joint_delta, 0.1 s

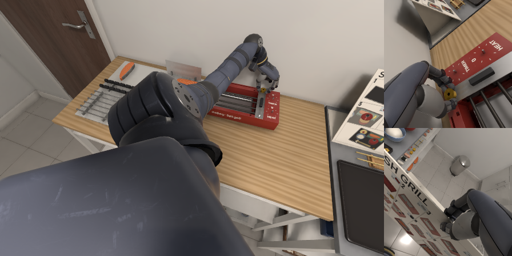R joints -4 124 7 125 93 -68 85, 416 -375 334, -16 14 -98, 73 -65 -21, 0, tips 16 39 124, 21 54 125, 5 50 126, -13 46 121, -27 50 109. L joints 34 38 16 55 54 -83 -66, 566 534 83, 2 1 -100, -83 56 -1, 17, tips 15 -30 124, 24 -60 125, 6 -63 125, -10 -43 56, -22 -42 51. Torso joints 796. Base. Head 73 56. Camera 71 67 646, 17 53 -83, 95 -30 0

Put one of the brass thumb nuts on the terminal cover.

R502500500500502499499500t499515494i499492497m500493496r500499500l500500500 L563515461407525461388486t500497500i500501500m500501500r500500500l501501501 B500500500
